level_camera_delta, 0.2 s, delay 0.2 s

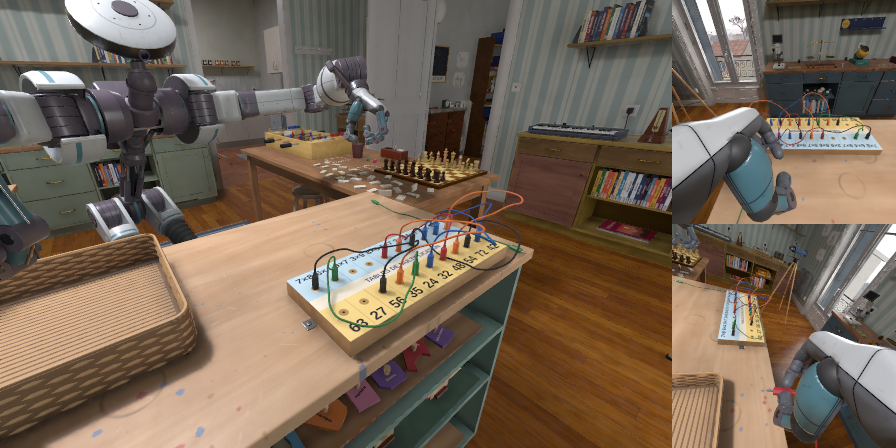R -277 132 193, 0 99 16, 100 -1 10, 0, tips 25 43 133, 27 69 136, 9 56 79. L 67 146 850, -27 88 -39, -82 0 58, 11, tips 24 -35 133, 26 -81 135, 8 -54 93. Camera 372, -1 41 91, 100 2 0

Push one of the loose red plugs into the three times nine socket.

R587461541475511498501t501510496i502490495m500499501 L500500500500500500501t501500500i500500500m500500500
